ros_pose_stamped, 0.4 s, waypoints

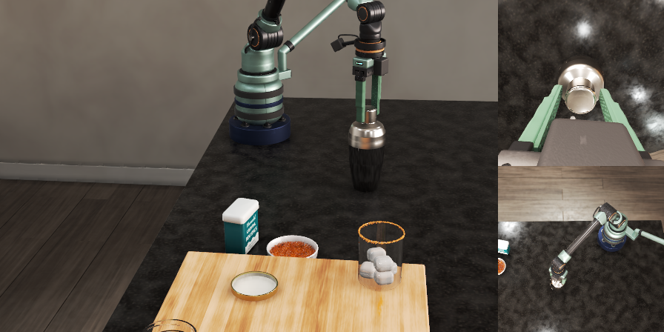R 458 -22 190, 0 0 -100, 25 -97 0, 52. Camera 1680 -1213 781, -76 53 -39, 58 81 -3
pose: {position: {x: 0.4583, y: -0.0221, z: 0.1900}, orientation: {x: -0.992, y: -0.125, z: 0.001, w: 0.000}}
gripper: {position: 0.0520}

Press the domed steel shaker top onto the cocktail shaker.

pose: {position: {x: 0.4580, y: -0.0219, z: 0.2233}, orientation: {x: -0.992, y: -0.125, z: 0.003, w: 0.000}}
gripper: {position: 0.0640}
